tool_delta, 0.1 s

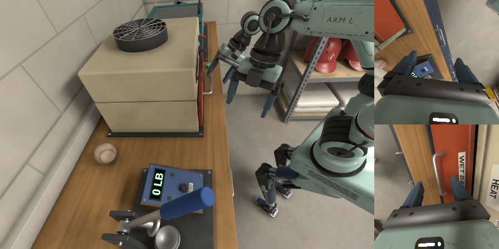R 89 446 662, -50 86 -8, -86 -50 6, 68. L 140 367 390, -18 97 -16, 82 6 -56, 94. Camera 566, -7 74 67, 100 9 0

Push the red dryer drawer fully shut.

R501481444500500500526 L500501500500500500500
